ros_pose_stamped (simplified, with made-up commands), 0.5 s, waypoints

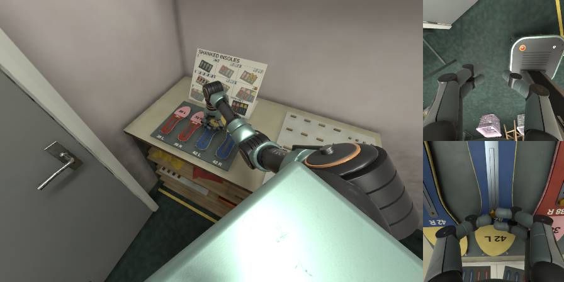R 578 -390 877, 0 0 -100, 89 45 0, 4, tips 0 -12 130, 12 11 130, -12 7 130. L 207 290 774, -3 13 -99, -11 -99 -12, 30, tips 0 24 145, 12 -23 147, -12 -23 147. Base. Head -36 52. Camera 114 -44 1512, 50 -36 -79, -59 -81 0
right_pose: {position: {x: 0.5778, y: -0.3901, z: 0.8767}, orientation: {x: -0.525, y: -0.851, z: 0.000, w: 0.002}}
right_gripper: {position: 0.0037}
right_thumb: {thumb_x: 0.0000, thumb_y: -0.0119, thumb_z: 0.1300}
right_index: {index_x: 0.0115, index_y: 0.0108, index_z: 0.1305}
right_middle: {middle_x: -0.0115, middle_y: 0.0070, middle_z: 0.1295}
left_pose: {position: {x: 0.2073, y: 0.2903, z: 0.7738}, orientation: {x: -0.997, y: 0.053, z: 0.017, w: 0.062}}
left_gripper: {position: 0.0299}
left_thumb: {thumb_x: 0.0000, thumb_y: 0.0242, thumb_z: 0.1454}
left_index: {index_x: 0.0115, index_y: -0.0229, index_z: 0.1467}
left_middle: {middle_x: -0.0115, middle_y: -0.0229, middle_z: 0.1467}
base: {forward: 0.0000, left: 0.0000, turn_left: 0.000}
head: {pan: -0.630, tilt: 0.908}

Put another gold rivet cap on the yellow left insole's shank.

right_pose: {position: {x: 0.5799, y: -0.3905, z: 0.8733}, orientation: {x: -0.528, y: -0.849, z: 0.001, w: 0.000}}
right_gripper: {position: 0.0005}
right_thumb: {thumb_x: 0.0000, thumb_y: -0.0095, thumb_z: 0.1286}
right_index: {index_x: 0.0115, index_y: 0.0070, index_z: 0.1283}
right_middle: {middle_x: -0.0115, middle_y: 0.0075, middle_z: 0.1294}
left_pose: {position: {x: 0.2072, y: 0.2900, z: 0.7740}, orientation: {x: -0.997, y: 0.053, z: 0.016, w: 0.062}}
left_gripper: {position: 0.0300}
left_thumb: {thumb_x: 0.0000, thumb_y: 0.0237, thumb_z: 0.1449}
left_index: {index_x: 0.0115, index_y: -0.0233, index_z: 0.1462}
left_middle: {middle_x: -0.0115, middle_y: -0.0233, middle_z: 0.1462}
